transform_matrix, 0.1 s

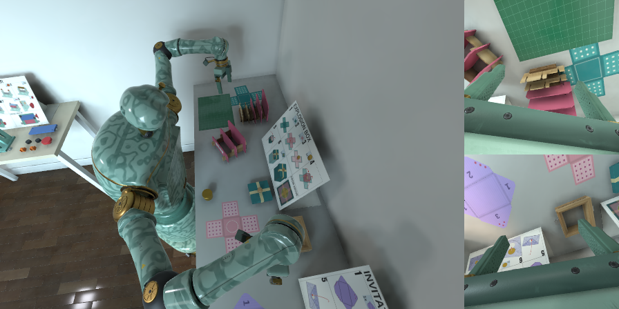R 553 -364 1080, 0 0 -100, 0 100 0, 110. L 350 499 991, 4 -11 -99, 34 93 -9, 110. Base. Camera 493 -461 1727, -9 56 -82, 100 5 -7
right matrix: -1.000 0.000 -0.001 0.553 0.000 1.000 0.001 -0.364 0.001 0.001 -1.000 1.080; gripper: 0.110
left matrix: -0.938 0.343 0.045 0.350 0.336 0.935 -0.114 0.499 -0.081 -0.092 -0.992 0.991; gripper: 0.110
base: 0.000 0.000 0.000

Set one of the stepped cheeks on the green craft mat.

right matrix: -1.000 0.000 0.000 0.554 0.000 1.000 0.000 -0.364 0.000 0.000 -1.000 1.080
left matrix: -0.813 0.582 0.024 0.364 0.574 0.808 -0.137 0.499 -0.099 -0.097 -0.990 0.946
